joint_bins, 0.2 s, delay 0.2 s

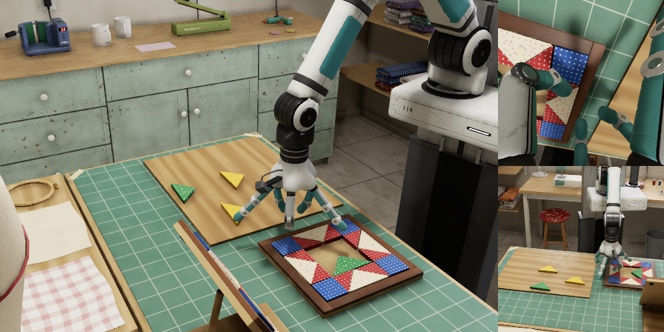R joints 9 36 109 1 34 133, 557 -74 70, 0 1 -100, -79 -61 -1, 47, tips 0 -32 133, 113 -37 129, 18 25 133, -19 26 132, -111 -36 131. Torso joints 767. Base. Camera 1314 585 727, -61 -64 -47, -73 69 1

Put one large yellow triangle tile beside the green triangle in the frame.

146 136 114 129 133 164 75 128 128 128 128 128 128 128 128 128 128 128 128 128 128 128 128 128 128 128
